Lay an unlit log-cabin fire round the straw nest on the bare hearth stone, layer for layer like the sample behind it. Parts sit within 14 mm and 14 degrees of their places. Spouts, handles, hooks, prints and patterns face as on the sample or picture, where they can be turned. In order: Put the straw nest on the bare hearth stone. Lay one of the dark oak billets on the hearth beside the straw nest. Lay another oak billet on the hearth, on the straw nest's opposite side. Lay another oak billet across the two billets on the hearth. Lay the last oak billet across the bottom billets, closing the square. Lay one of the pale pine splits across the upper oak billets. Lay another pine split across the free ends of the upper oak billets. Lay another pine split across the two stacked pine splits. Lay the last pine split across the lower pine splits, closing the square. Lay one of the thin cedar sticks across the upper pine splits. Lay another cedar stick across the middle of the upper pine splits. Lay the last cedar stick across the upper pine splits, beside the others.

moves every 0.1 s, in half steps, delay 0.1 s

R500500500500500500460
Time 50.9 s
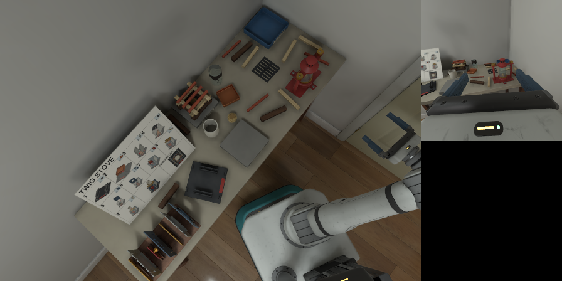C574 R620772336434508575575501566110e611690275

R493498502498500499460
R482498505496498499460
R457494510490496499460
R428490517484492497466
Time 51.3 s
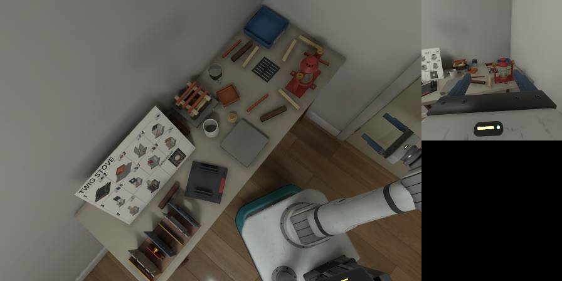C574 R618771337434510574575502567091e610689275

R403486522483488493500
R392486523482486490500
R392486523483484488500
R393486521486482485500
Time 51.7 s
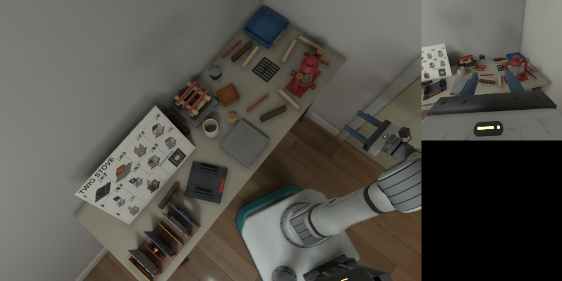C574 R597769342428523566569507572062e594682275

R393488521486482483500
R390490522486482483500
R390494522488480484500
R392498523490480484500
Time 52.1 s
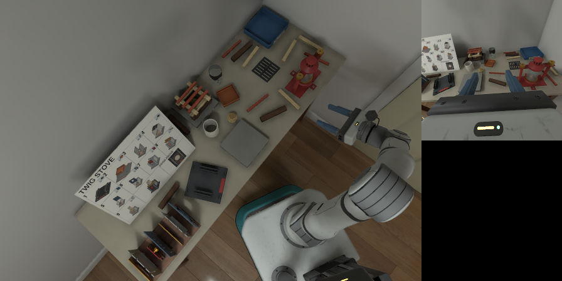C574 R574767346424538553559506580062e577677271

R392502523490480484500
R392502523490480484500
R392504523492482485500
R392504523495486484500
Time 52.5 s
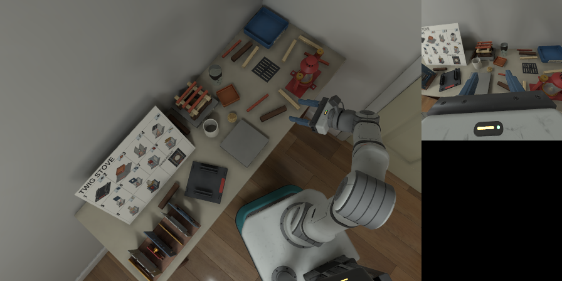C574 R551767351423550539548506588062e568675267

R392502523495488484500
R394502525495492484500
R395502528495500484500
R397502528497508484500
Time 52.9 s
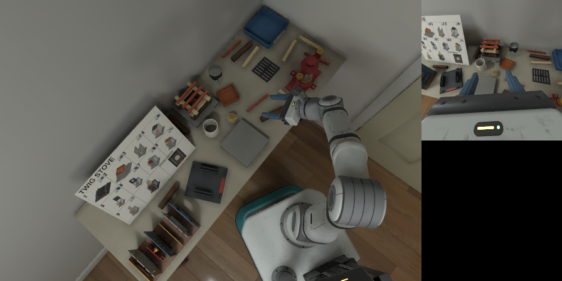C574 R528768357427561531542504591062e563675266

R403502528498514487500
R414502527498522487500
R436502522499522491500
R462498513501516496500
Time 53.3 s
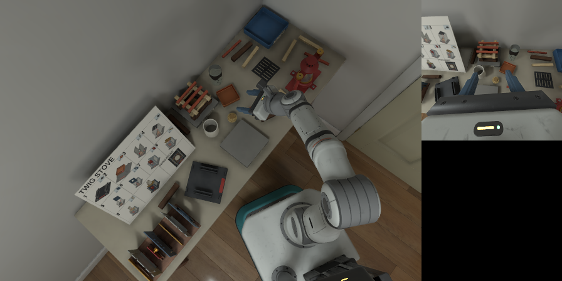C574 R508769362438569538553501585062e560675266

R485498508501510498500
hold
hold
hold
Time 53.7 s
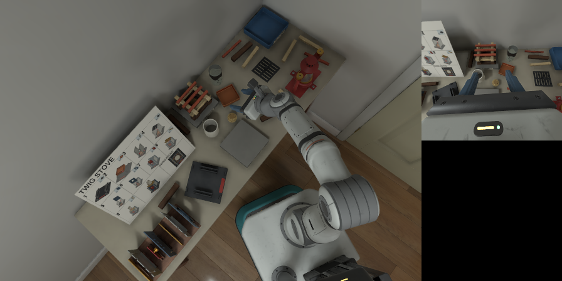C574 R505768364442570542558500582062e559675266

R500502500
R500508500e500508500
R500518500e500518500
R500528500e500530500
R500538500e499538502
